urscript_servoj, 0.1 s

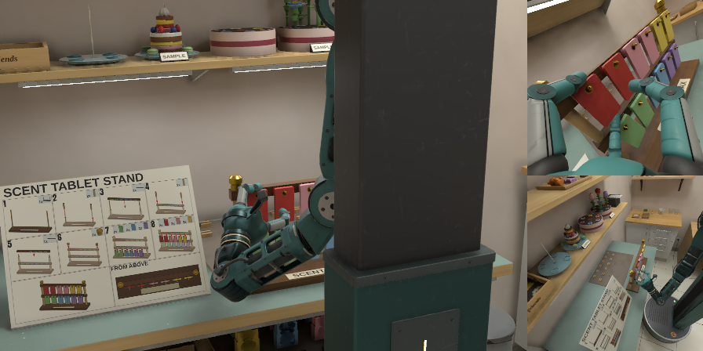R joints -59 -2 58 -123 -104 -93, 379 48 185, 70 -71 0, -33 -33 -88, 76, tips 0 -55 153, 27 16 150, -45 26 152. Torso joints 784. Base. Camera -923 499 667, 91 -31 -28, -33 -94 -3
servoj([-1.0299, -0.0346, 1.0166, -2.1458, -1.8075, -1.6190])
rq_move(124)
set_thumb([0.000, -0.055, 0.153])
set_index([0.027, 0.016, 0.150])
set_middle([-0.045, 0.026, 0.152])
set_torso([0.784])
set_base([0.000, 0.000, 0.0000])

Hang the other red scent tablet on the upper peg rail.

rq_move(147)
set_thumb([0.000, -0.055, 0.152])
set_index([0.026, 0.016, 0.150])
set_middle([-0.046, 0.026, 0.152])
set_base([0.000, 0.000, -0.0003])
